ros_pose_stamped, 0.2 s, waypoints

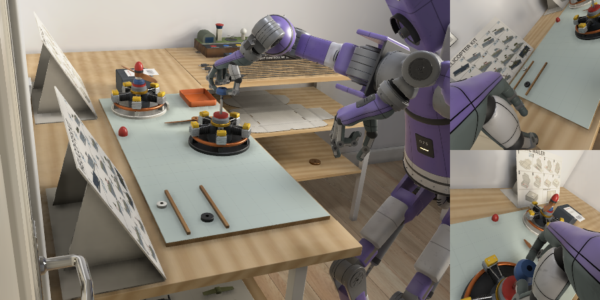R 385 -455 165, 20 6 -98, 26 -96 -1, 19, tips 17 23 107, 17 68 108, 6 45 63, -10 42 56. L 462 70 214, 0 0 -100, -65 76 0, 18, tips 15 -25 125, 15 -70 126, 6 -44 74, -10 -40 66. Base. Camera 1300 679 675, -58 -70 -43, -79 62 6
right_pose: {position: {x: 0.3852, y: -0.4546, z: 0.1647}, orientation: {x: -0.986, y: -0.132, z: -0.102, w: 0.017}}
right_gripper: {position: 0.0189}
right_thumb: {thumb_x: 0.0174, thumb_y: 0.0226, thumb_z: 0.1069}
right_index: {index_x: 0.0171, index_y: 0.0684, index_z: 0.1081}
right_middle: {middle_x: 0.0063, middle_y: 0.0447, middle_z: 0.0634}
right_ring: {ring_x: -0.0098, ring_y: 0.0422, ring_z: 0.0561}
left_pose: {position: {x: 0.4621, y: 0.0702, z: 0.2141}, orientation: {x: 0.346, y: -0.938, z: 0.001, w: 0.001}}
left_gripper: {position: 0.0175}
left_thumb: {thumb_x: 0.0150, thumb_y: -0.0246, thumb_z: 0.1245}
left_index: {index_x: 0.0149, index_y: -0.0703, index_z: 0.1258}
left_middle: {middle_x: 0.0061, middle_y: -0.0439, middle_z: 0.0742}
left_ring: {ring_x: -0.0098, ring_y: -0.0401, ring_z: 0.0658}
base: {forward: 0.0000, left: 0.0000, turn_left: 0.000}

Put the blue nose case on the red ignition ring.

right_pose: {position: {x: 0.3850, y: -0.4548, z: 0.1635}, orientation: {x: -0.987, y: -0.130, z: -0.091, w: 0.011}}
right_gripper: {position: 0.0037}
right_thumb: {thumb_x: 0.0168, thumb_y: 0.0324, thumb_z: 0.1029}
right_index: {index_x: 0.0193, index_y: 0.0558, index_z: 0.1026}
right_middle: {middle_x: 0.0063, middle_y: 0.0447, middle_z: 0.0633}
right_ring: {ring_x: -0.0098, ring_y: 0.0422, ring_z: 0.0560}
left_gripper: {position: 0.0172}
left_thumb: {thumb_x: 0.0149, thumb_y: -0.0247, thumb_z: 0.1245}
left_index: {index_x: 0.0147, index_y: -0.0697, index_z: 0.1258}
left_middle: {middle_x: 0.0059, middle_y: -0.0433, middle_z: 0.0737}
left_ring: {ring_x: -0.0098, ring_y: -0.0403, ring_z: 0.0651}
base: {forward: -0.0001, left: 0.0000, turn_left: 0.000}
